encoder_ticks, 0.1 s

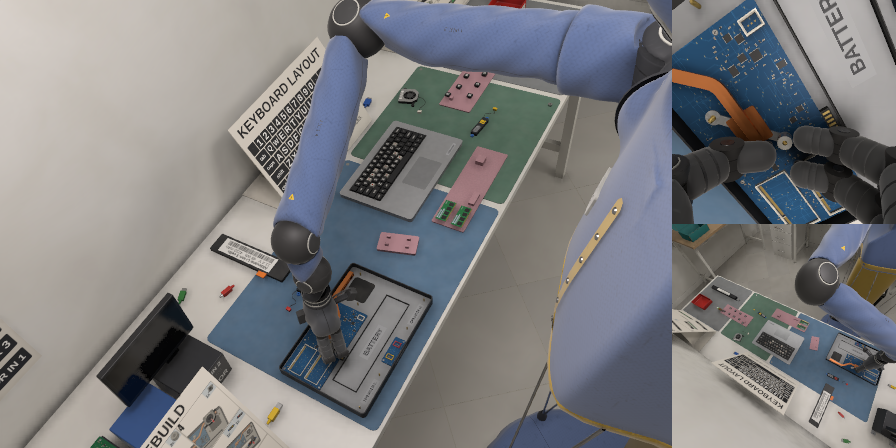R joints 86 16 -119 105 -59 -13 43, 628 34 25, 3 5 -100, -69 73 2, 12, tips 0 -18 158, 15 16 161, -15 16 160. Torso joints 820. Base. Camera 207 581 1239, 33 -55 -77, -92 -35 -14
3025,2230,698,3242,1376,1899,2539,12,0,-18,158,15,16,161,-15,16,160,820,0,0,2048

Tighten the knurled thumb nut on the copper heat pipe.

3050,2219,664,3243,1413,1932,2277,12,0,-18,158,15,17,161,-15,16,160,820,0,0,2048
